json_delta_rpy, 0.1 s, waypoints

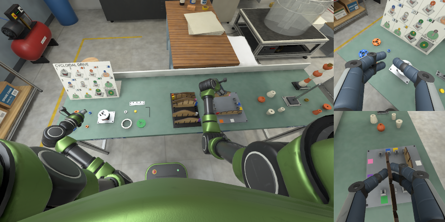R 618 -449 182, -7 -77 -64, -100 6 5, 0, tips 0 -9 145, 12 8 146, -12 8 146. L 458 506 256, 63 44 -64, 57 -82 0, 13, tips 0 15 145, 12 -14 146, -12 -14 146. Base. Camera 98 -4 921, 46 -3 -89, -6 -100 0

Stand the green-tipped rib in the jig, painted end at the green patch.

{"right": {"position": {"x": 30.0, "y": -103.1, "z": -63.2}, "rotation": {"roll": 0.4, "pitch": -0.4, "yaw": 0.0}, "thumb": {"thumb_x": 0.0, "thumb_y": 21.7, "thumb_z": -11.8}, "index": {"index_x": 0.0, "index_y": -18.0, "index_z": -9.0}, "middle": {"middle_x": 0.0, "middle_y": -17.9, "middle_z": -8.8}}, "left": {"position": {"x": -0.2, "y": 0.2, "z": 0.0}, "rotation": {"roll": -0.4, "pitch": 0.1, "yaw": 0.1}, "thumb": {"thumb_x": 0.0, "thumb_y": 0.3, "thumb_z": 0.1}, "index": {"index_x": 0.0, "index_y": 0.4, "index_z": -0.2}, "middle": {"middle_x": 0.0, "middle_y": 0.4, "middle_z": -0.2}}, "base": {"forward": 0.2, "left": -0.5, "turn_left": 0.0}}
